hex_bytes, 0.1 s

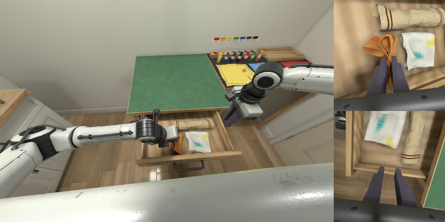R 285 459 267, 0 100 0, -7 0 100, 24. L 37 550 213, 39 89 23, 91 -42 7, 12. Base. Head -6 54. Camera 1320, 0 81 58, 100 0 0

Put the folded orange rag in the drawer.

800800800800800800CFE8007BA7FF7C880A7FDEDE800800800800800
